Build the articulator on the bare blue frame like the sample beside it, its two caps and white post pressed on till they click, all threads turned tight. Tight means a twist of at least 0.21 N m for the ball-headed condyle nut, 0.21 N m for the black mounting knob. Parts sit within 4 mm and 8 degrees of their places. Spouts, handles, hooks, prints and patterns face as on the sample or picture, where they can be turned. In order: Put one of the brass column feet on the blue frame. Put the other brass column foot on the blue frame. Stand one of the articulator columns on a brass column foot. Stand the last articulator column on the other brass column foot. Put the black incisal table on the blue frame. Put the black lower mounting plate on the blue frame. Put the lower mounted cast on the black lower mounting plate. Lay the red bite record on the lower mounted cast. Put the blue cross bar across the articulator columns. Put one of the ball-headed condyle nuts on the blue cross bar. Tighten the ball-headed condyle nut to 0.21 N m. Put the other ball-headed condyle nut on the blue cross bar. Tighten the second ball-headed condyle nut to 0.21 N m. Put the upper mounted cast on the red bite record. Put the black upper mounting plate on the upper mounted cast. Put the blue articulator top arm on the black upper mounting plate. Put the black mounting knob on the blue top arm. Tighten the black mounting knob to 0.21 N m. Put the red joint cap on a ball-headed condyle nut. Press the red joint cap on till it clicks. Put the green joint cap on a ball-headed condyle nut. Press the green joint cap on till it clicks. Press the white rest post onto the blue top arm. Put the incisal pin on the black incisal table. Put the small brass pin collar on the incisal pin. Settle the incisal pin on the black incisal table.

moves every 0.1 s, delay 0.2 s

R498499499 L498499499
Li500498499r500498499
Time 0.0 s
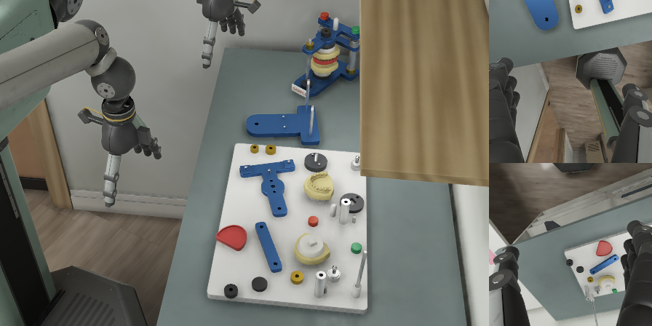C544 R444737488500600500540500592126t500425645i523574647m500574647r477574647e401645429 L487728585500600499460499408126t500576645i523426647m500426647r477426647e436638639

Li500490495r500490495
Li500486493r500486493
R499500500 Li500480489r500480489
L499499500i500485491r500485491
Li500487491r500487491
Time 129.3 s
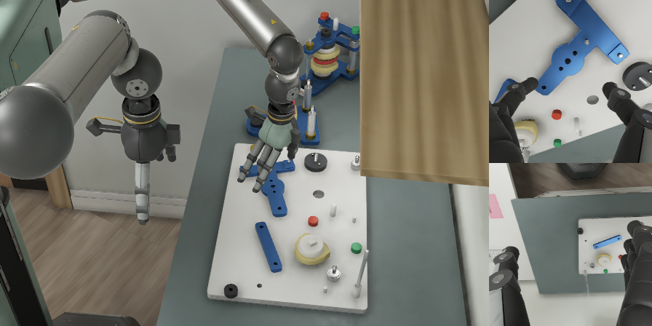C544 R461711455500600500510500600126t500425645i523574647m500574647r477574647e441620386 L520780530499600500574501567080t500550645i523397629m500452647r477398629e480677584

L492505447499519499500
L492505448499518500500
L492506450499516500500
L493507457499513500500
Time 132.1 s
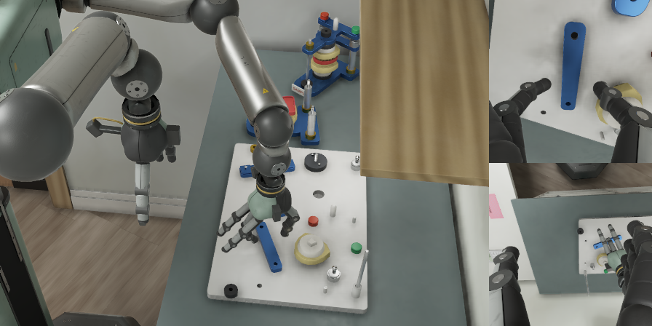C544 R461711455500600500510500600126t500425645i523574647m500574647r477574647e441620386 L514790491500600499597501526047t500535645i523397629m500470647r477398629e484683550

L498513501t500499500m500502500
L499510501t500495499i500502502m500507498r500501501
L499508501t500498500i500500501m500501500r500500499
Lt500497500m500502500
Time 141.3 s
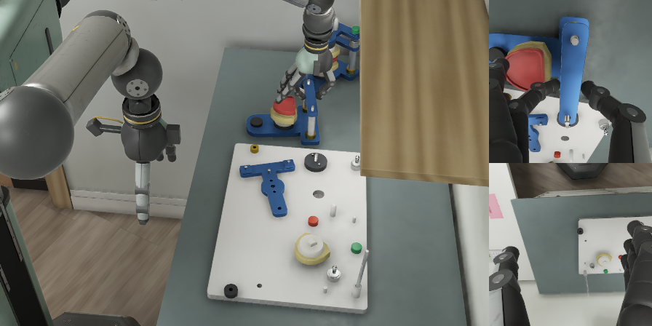C544 R461711456500600500510500600126t500425645i523574647m500574647r477574647e441620386 L545776598499600500600501502026t500523644i523422645m500479647r477414642e476673593

Lt500505500i500484490m500494500r500490492
L498497499t500503500i500487491m500498500r500489491
L498492499t500501500i500489492r500492494
L498485498500498500500i500492494r500493495
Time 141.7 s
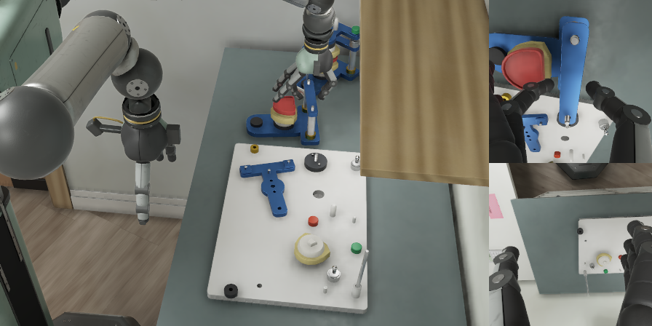C544 R461711456500600500510500600126t500425645i523574647m500574647r477574647e441620386 L545776598499600500600501502040t500529645i523406636m500472646r477404635e476673593

L496477493498492500500
L495474485496485499500i500498498
L498484473493474498500r500499499
L501498462490465497500
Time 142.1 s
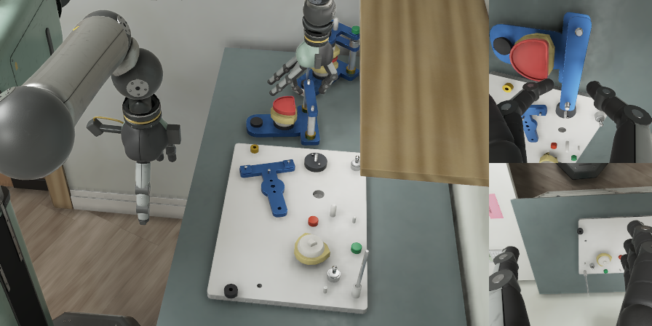C544 R461711456500600500510500600126t500425645i523574647m500574647r477574647e441620386 L544768595500600497599501513040t500529645i523398630m500472646r477399630e474668598

L508509459490461495500
L516514460491460493500
L523515461492461491500r500498498
L529514462493463491500e504519489
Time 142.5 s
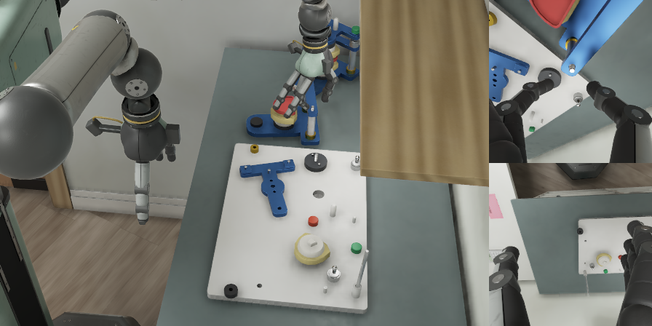C544 R461711456500600500510500600126t500425645i523574647m500574647r477574647e441620386 L548770578512598486577500564040t500529645i523398629m500472646r477399631e470674603

L532513464495468491500e512517478
L534513466497472492500
L530513471498478493500
L525512478499484495500
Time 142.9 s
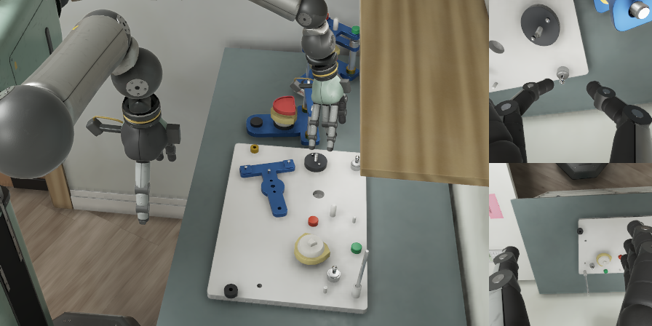C544 R461711456500600500510500600126t500425645i523574647m500574647r477574647e441620386 L562776562530595488536500593040t500529645i523398629m500472646r477399631e474681595

L516512486500490496500
L507511492500495497500
L501507498
hold
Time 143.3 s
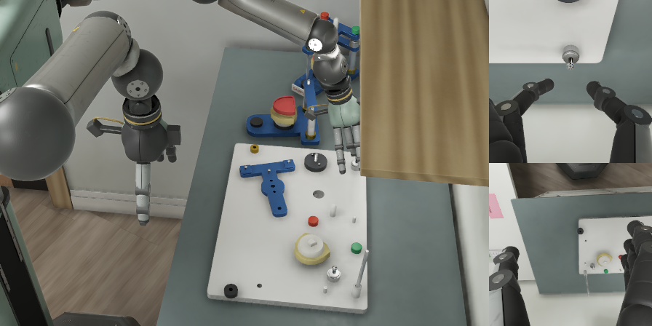C544 R461711455500600500510500600126t500425645i523574647m500574647r477574647e441620386 L571782555537593493520499598040t500529645i523398629m500472646r477399631e478687585

L498499500500500500500
hold
L499500499
L499504500
